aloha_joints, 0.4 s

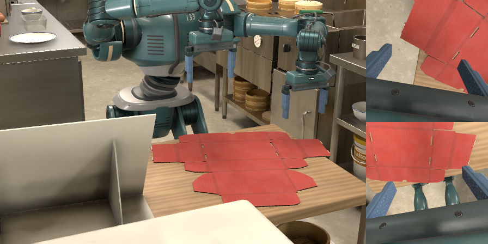R joints 115 12 -96 71 -67 97 -122, 501 -33 229, 0 0 -100, 0 -100 0, 110. L joints 93 41 -87 79 92 -95 38, 544 246 102, 0 0 -100, -1 -100 0, 110. Torso joints 330. Base. Camera 1891 -652 680, -87 34 -36, 36 93 0
[1.631, 0.713, -1.522, 1.381, 1.602, -1.663, 0.664, 1.00, 2.004, 0.215, -1.683, 1.230, -1.166, 1.696, -2.124, 1.00, 0.330, 0.000, 0.000, 0.000]

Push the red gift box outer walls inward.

[1.624, 0.710, -1.521, 1.395, 1.599, -1.658, 0.680, 0.75, 1.981, 0.252, -1.693, 1.312, -1.183, 1.657, -2.090, 0.75, 0.330, 0.000, 0.000, 0.000]
